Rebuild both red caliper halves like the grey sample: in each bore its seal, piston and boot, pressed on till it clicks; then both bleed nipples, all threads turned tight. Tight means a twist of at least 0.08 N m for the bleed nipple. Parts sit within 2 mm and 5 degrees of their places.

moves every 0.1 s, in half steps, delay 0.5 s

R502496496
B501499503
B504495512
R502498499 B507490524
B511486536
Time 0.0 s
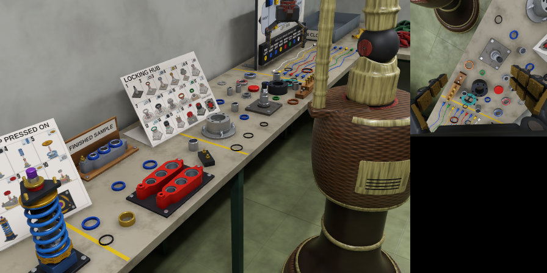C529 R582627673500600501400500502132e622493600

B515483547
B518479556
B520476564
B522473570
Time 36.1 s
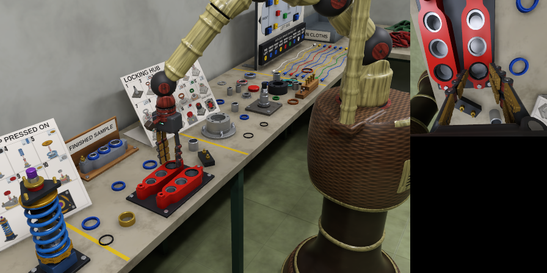C529 R463681541500600500419500558043e542541554

R504506500
R503510501
R502512499
R503518501
R503524501
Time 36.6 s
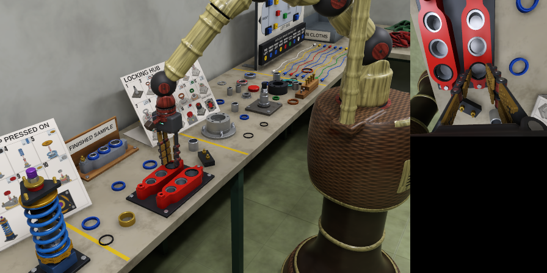C529 R463681541499600500419500558033e542541554

hold
R504522500500500500503
R504508500
R504490500500500500526
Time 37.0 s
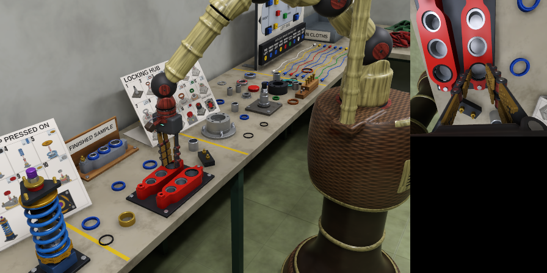C529 R463682541499600500419499558033e541542553

R504462500
R504438500
R506446501
R507476500
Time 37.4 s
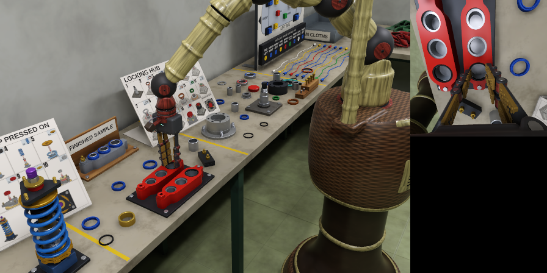C529 R463682541500600500419500558033e541543553

hold
hold
hold
hold
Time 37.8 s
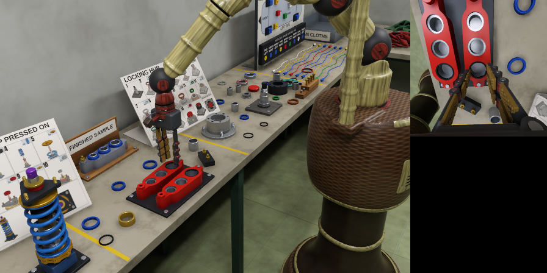C529 R463674541499600500419500558044e545536554

hold
R514488510498490501495
R526480524498478501500
R538478535501470502500
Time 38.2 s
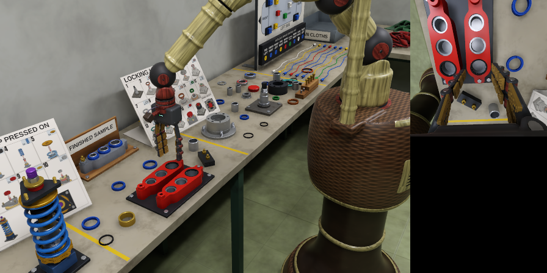C529 R463674541500600500419500558060e544536554

R550486542500466500500
R552492546500464500500
R550494547502464499500
R552496546502462499500
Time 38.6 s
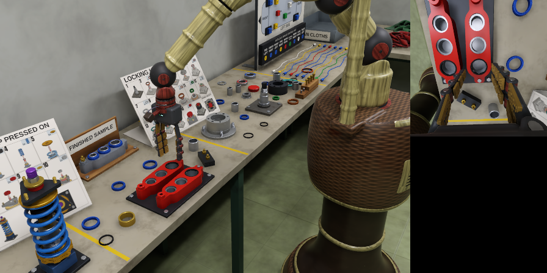C529 R465672542499600499416500554060e546533556

R552496546502462499500
R553496547500464500500
R552498546500464500500
R552498546502464499500
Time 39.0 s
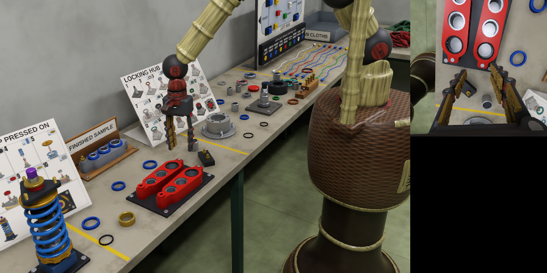C529 R475670552499600499405499530055e552527561

R551496544502464499500
R552496546500464500500
R552496546500462500500
R552496546502462499500
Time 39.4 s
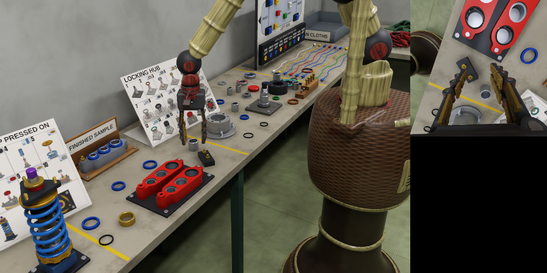C529 R486670562499600499400499502055e558522566

R550496547502464499500
R552498546502464499500
R552496546500464500500
R552496546500464500500
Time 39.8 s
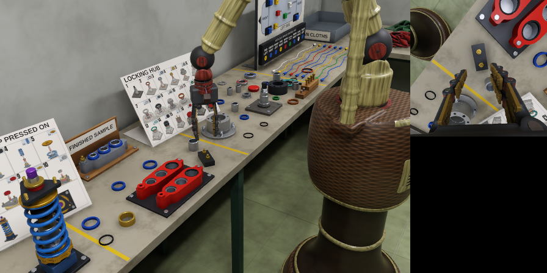C529 R496670572499600499403499475055e563518571

R552496546502464499500
R551498544502462499500
R552498546500464500500
R559498553500470500500
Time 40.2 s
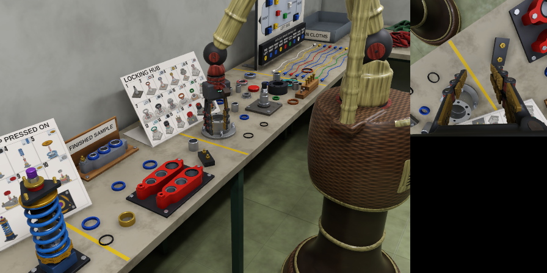C529 R507670582499600499414499449055e569514576

R568500561502478499500
R569518563
R565538559
R546554540
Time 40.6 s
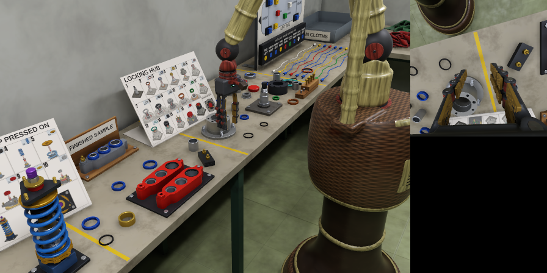C529 R518670592499600499432499427055e574512582

R525558522
R510542508
R506520501
R504504500501500502500
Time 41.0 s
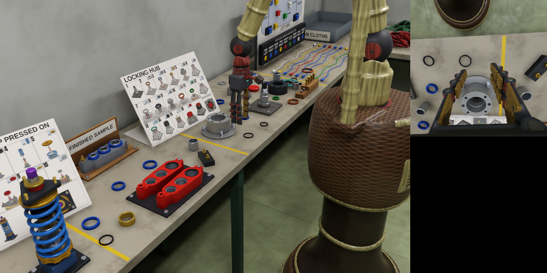C529 R532673605499600499442499419055e578512590

R504498500
hold
hold
hold
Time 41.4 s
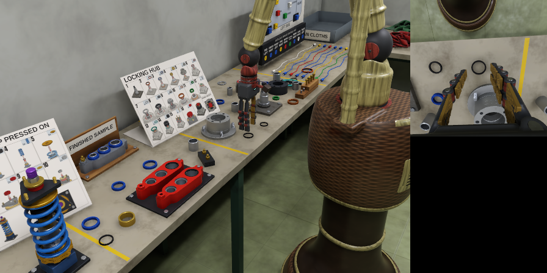C529 R536684610500600499442499419055e574518594

hold
R502498499
hold
hold
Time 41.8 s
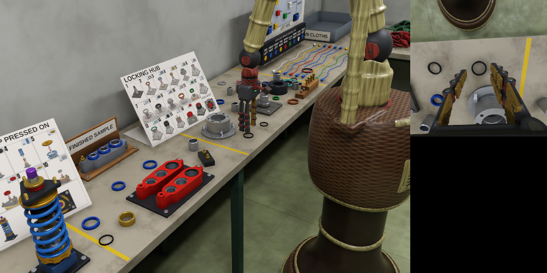C529 R537685610499600500442499419055e574518594

hold
R502526499
R500550500
R500544500
R500520500
R504504500
